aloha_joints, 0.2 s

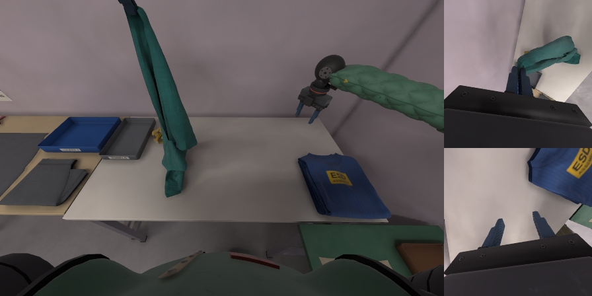R joints 78 66 -76 114 -94 95 -77, 696 -380 302, 0 0 -100, -83 -56 0, 60. L joints 119 56 -78 127 91 -98 -20, 616 213 681, 57 0 -82, -82 1 -57, 4. Torso joints 768. Base. Head 0 49. Camera 141 -1 724, 65 0 -76, 0 -100 0
[2.076, 0.971, -1.362, 2.210, 1.587, -1.703, -0.349, 0.04, 1.366, 1.148, -1.325, 1.988, -1.633, 1.650, -1.342, 0.55, 0.768, 0.000, 0.000, 0.000, 0.001, 0.849]

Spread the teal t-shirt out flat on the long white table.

[2.114, 0.914, -1.346, 2.155, 1.567, -1.710, -0.346, 0.00, 1.365, 1.148, -1.326, 1.988, -1.633, 1.649, -1.342, 0.55, 0.769, 0.000, 0.000, 0.000, 0.001, 0.849]
